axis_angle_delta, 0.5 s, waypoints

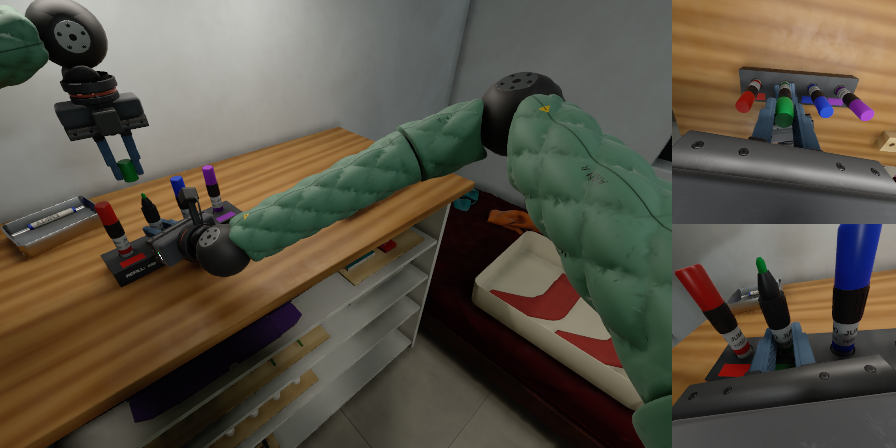R 653 354 57, 53 83 -17, 84 -54 0, 20. L 662 369 181, 0 0 -100, 61 -79 0, 22. Base. Camera 148 3 437, 80 -1 -59, -1 -100 0

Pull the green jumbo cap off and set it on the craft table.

right position: 0.0 0.0 -0.1; rotation: -0.89 0.45 -0.07 0.5; gripper: 0.1
left position: 4.0 5.7 -9.7; rotation: 0.46 0.29 -0.84 0.6; gripper: 0.0
base: 0.0 0.0 0.0
